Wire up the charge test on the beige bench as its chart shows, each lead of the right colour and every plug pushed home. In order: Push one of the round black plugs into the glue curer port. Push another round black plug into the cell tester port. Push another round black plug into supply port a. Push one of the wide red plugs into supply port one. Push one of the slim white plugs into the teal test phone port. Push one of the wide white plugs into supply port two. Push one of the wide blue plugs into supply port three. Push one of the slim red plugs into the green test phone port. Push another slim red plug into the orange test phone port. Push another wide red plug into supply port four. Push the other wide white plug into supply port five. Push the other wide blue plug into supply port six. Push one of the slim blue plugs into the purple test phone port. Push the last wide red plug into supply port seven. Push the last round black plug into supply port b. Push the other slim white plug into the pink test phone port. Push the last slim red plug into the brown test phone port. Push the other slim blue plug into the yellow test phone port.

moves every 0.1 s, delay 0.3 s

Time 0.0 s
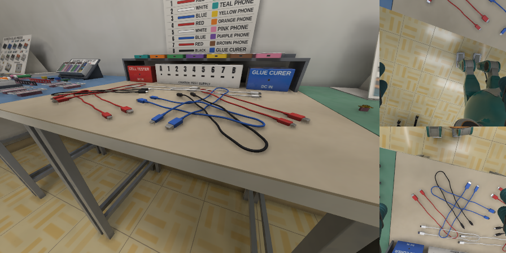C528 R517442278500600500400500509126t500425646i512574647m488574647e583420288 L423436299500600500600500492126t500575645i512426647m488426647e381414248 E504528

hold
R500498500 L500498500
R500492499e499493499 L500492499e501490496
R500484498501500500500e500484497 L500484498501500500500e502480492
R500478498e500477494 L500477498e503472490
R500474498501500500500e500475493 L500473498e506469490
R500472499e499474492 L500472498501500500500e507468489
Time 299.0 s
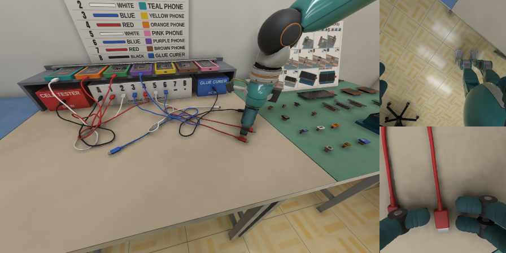C539 R543563325500600500549500587025t500478629i512521631m488521631e606463320 L399441213500600500570500571126t500575645i512426647m488426647e433402149 E454539

R499503500500496500500
R500502499
R500502499t500500501i500500501
hold
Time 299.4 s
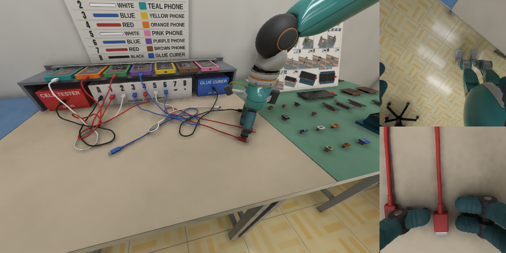C539 R543564325501600500542500591025t500478629i512520630m488520630e606465321 L399441213500600500570500571126t500575645i512426647m488426647e433402149 E454539

Rt500504501i500497501m500496501
Ri500496501
Rt500501500i500498500m500498500
Rt500505497i500496498m500496498
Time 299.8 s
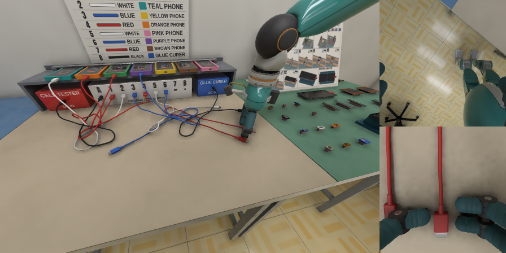C539 R543564325501600500540499592025t500479629i512521630m488520630e606465321 L399441213500600500570500571126t500575645i512426647m488426647e433402149 E454539

Rt500511495i500491496m500492496
Rt500513493i500490495m500490495
R500500499t500508496i500493497m500493497
Rt500507497i500495499m500492498
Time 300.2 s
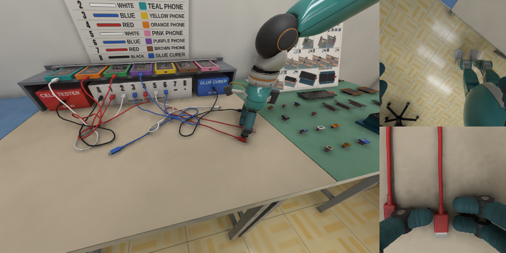C539 R543564325501600500540499592019t500482628i512518630m488517630e606465321 L399441213500600500570500571126t500575645i512426647m488426647e433402149 E454539

Rt500512494i500492497m500488495
Rt500513492i500491496m500487494
Rt500514492i500490496m500486494
R500500501
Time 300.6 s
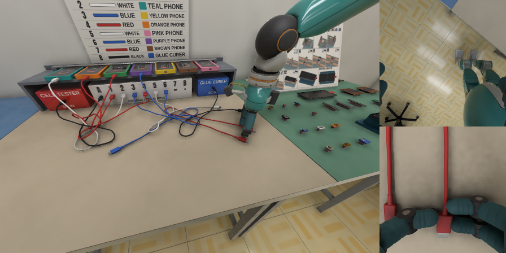C539 R543565324501600500540500592009t500487627i512512628m488515629e606465321 L399441213500600500570500571126t500575645i512426647m488426647e433402149 E454539

R500497500t500514491i500490495m500485493
R500492500t500515491i500490495
R500485500
R500481500
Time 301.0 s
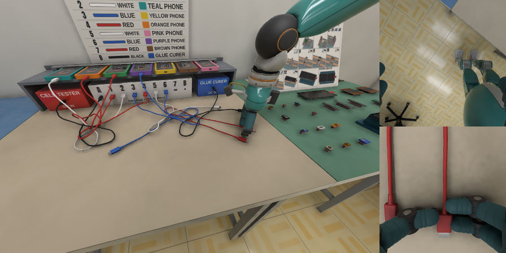C539 R543565324501600500540500592008t500488628i512511629m488515630e606465321 L399441213500600500570500571126t500575645i512426647m488426647e433402149 E454539

R500480500
R500482500
R500485500
R500489500
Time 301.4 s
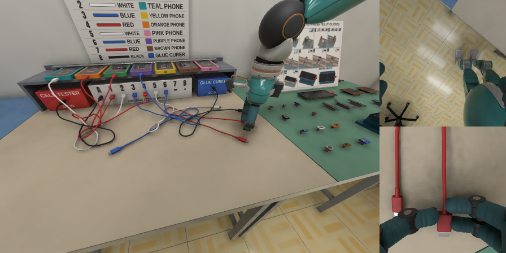C539 R543559324501600500540500592008t500488629i512511629m488515630e606460320 L399441213500600500570500571126t500575645i512426647m488426647e433402148 E454539

R500494500
hold
hold
hold
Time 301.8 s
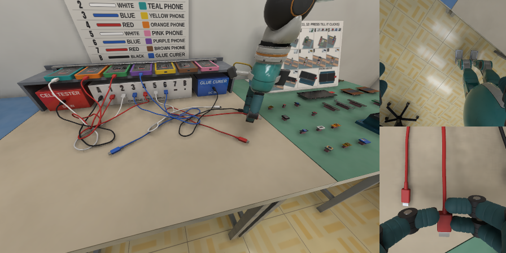C539 R543552324501600500540500592008t500488629i512510629m488515630e607455319 L399441213500600500570500571126t500575645i512426647m488426647e433402149 E454539

R500499501500494500500
R500497503500487500500
R500493506500478501500
R499491507499471501500
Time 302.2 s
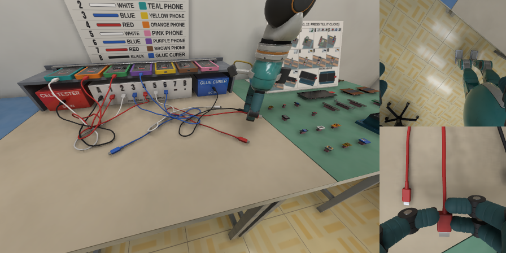C539 R543552324501600500539500592008t500488629i512510629m488515630e607454319 L399441213500600500570500571126t500575645i512426647m488426647e433402149 E454539

R498490509500465500500
R497490510500462500500
R493491510499460500500
R488493511500460500500
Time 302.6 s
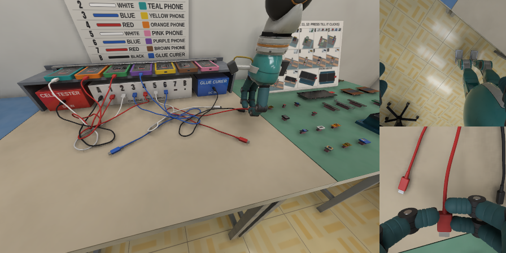C539 R543549327500600500504500600008t500488629i512510629m488515630e607452318 L399441213500600500570500571126t500575645i512426647m488426647e433402149 E454539

R483496512500460500500t500515490i500489494m500484492
R480497514500460500500
R476498515500459500500e484519513
R474498515500458500500
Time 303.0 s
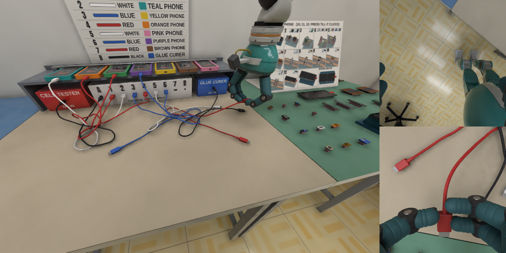C539 R539545332500600500447500585008t500488629i512510629m488515631e606453319 L399441213500600500570500571126t500575645i512426647m488426647e433402149 E454539

R474498514500459500500
R475498513500461500500
R475495513501466500500
R475492513501472500500
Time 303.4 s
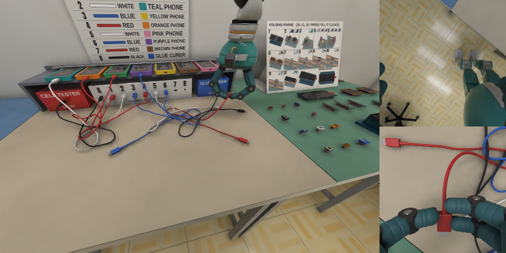C539 R529544338500600499407500538008t500488629i512510629m488515631e600461324 L399442213500600500570500571126t500575645i512426647m488426647e433402148 E454539

R470485513501479500500
R463478513502486501500
R460475513502491501500
R461476512502493500500
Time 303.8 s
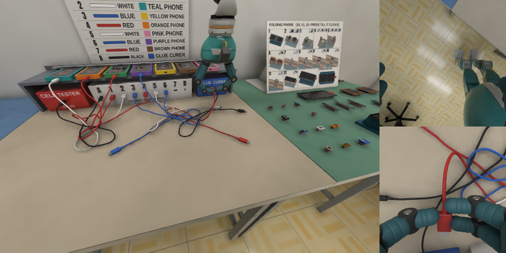C539 R518542344500600500400500491008t500488629i512510629m488515631e591469329 L399442213500600500570500571126t500575645i512426647m488426647e433402149 E454539

R465483511502494500500
R471493510502495500500
R478506512501497500500
R483518515501498500500
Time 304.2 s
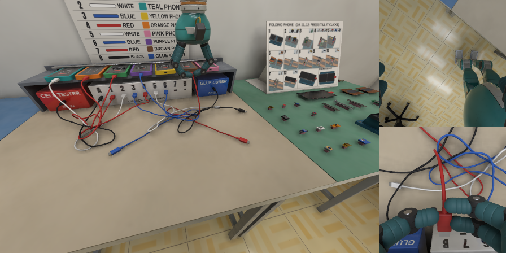C539 R501531350499600503403500477007t500488629i512510629m488515631e577472334 L399442213500600500570500571126t500575645i512426647m488426647e433402149 E454539

R488531518
R492539520501499501500
R495539519
R496534516
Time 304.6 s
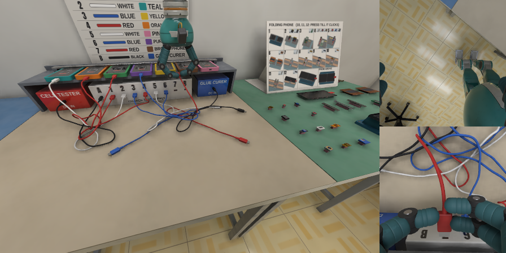C539 R492536356500600504404501473007t500488629i512510629m488515631e566476335 L399442213500600500570500571126t500575645i512426647m488426647e433402149 E454539

R497525512
R498516508500500500500
R499508504
hold
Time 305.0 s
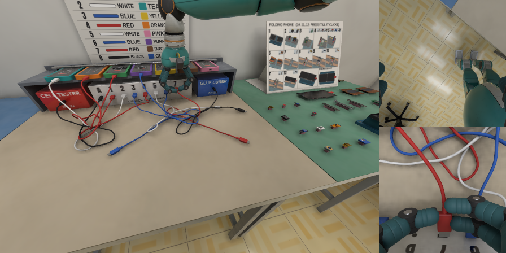C539 R489551364499600504404500472007t500488629i512510629m488515631e560483334 L399442213500600500570500571126t500575645i512426647m488426647e433402148 E454539

hold
hold
hold
hold
R500501500
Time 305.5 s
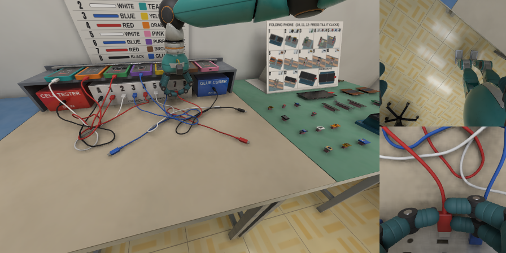C539 R489554365499600504404500472007t500488629i512510629m488515631e558486334 L399442213500600500570500571126t500575645i512426647m488426647e433402149 E454539

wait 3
R500501503500502501500
R500501507499503502500
R500501506
hold
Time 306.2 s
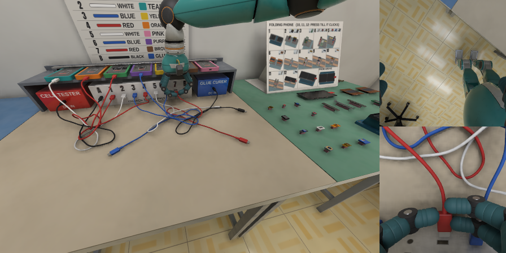C539 R489555365499600504404500472007t500488629i512510629m488515631e558486334 L399442213500600500570500571126t500575645i512426647m488426647e433402149 E454539

hold
R499500502501500499500
R498500503
R498501504
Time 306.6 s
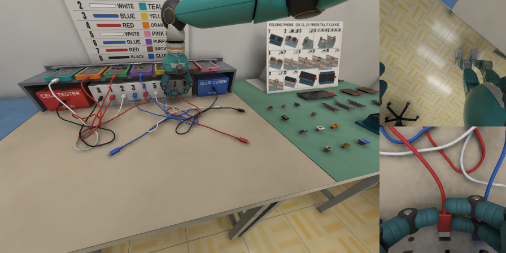C539 R489555367497600503403498474007t500488629i512510629m488515631e558486334 L399442213500600500570500571126t500575645i512426647m488426647e433402149 E454539

R499502504
R499502503
R499501504
R499500505
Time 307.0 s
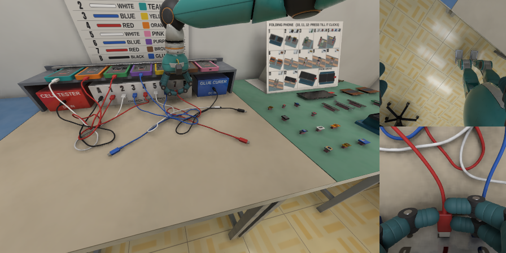C539 R488555368498600504403499474007t500488629i512510629m488515631e557486334 L399442213500600500570500571126t500575645i512426647m488426647e433402149 E454539

R499500506
R498500508
R498500509
R498500509
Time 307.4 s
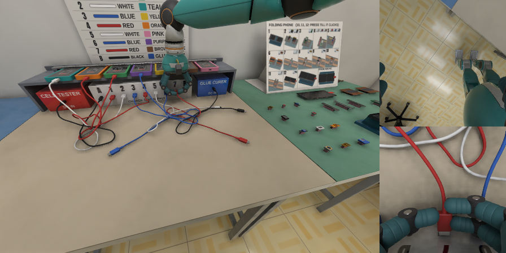C539 R488555369498600504403499474007t500488629i512510629m488515631e556486334 L399442213500600500570500571126t500575645i512426647m488426647e433402149 E454539

R498501509
hold
hold
hold
